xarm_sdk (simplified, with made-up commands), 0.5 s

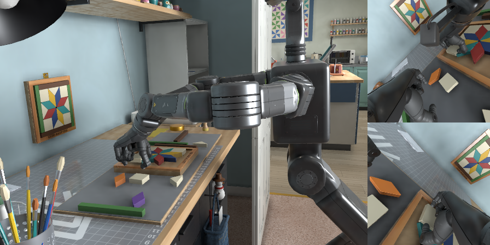R 556 138 913, 1 -5 -100, 100 5 0, 29, tips 16 18 107, 16 77 108, 6 45 63, -10 42 56, -22 42 51. L 484 313 954, 0 -1 -100, -96 27 0, 36, tips 15 -12 111, 15 -82 113, 6 -44 74, -10 -40 66, -22 -39 59. Base. Camera 56 1191 1302, 28 -93 -22, -96 -28 -4
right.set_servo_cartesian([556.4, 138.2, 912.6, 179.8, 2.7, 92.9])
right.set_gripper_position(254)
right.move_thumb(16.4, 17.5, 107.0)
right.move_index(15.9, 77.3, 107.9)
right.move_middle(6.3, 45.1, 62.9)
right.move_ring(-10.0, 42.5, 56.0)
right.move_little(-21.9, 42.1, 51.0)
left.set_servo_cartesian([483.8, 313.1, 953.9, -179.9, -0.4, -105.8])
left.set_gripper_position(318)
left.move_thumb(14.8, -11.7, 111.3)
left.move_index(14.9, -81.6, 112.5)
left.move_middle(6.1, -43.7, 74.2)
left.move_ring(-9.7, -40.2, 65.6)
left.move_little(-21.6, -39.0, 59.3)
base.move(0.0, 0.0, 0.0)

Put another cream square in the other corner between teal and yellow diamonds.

right.set_servo_cartesian([556.3, 138.0, 912.6, 179.8, 2.7, 92.9])
right.set_gripper_position(320)
right.move_thumb(14.4, 11.7, 111.4)
right.move_index(14.7, 82.1, 113.3)
right.move_middle(6.4, 44.7, 63.0)
right.move_ring(-10.1, 42.7, 55.6)
right.move_little(-21.5, 42.2, 51.1)
left.set_servo_cartesian([483.8, 313.0, 954.1, -179.9, -0.4, -105.8])
left.set_gripper_position(319)
left.move_thumb(14.8, -11.6, 111.3)
left.move_index(15.0, -81.8, 112.6)
left.move_middle(6.1, -43.7, 74.3)
left.move_ring(-9.7, -40.3, 65.2)
left.move_little(-21.4, -38.9, 59.3)
base.move(0.1, 0.0, 0.0)
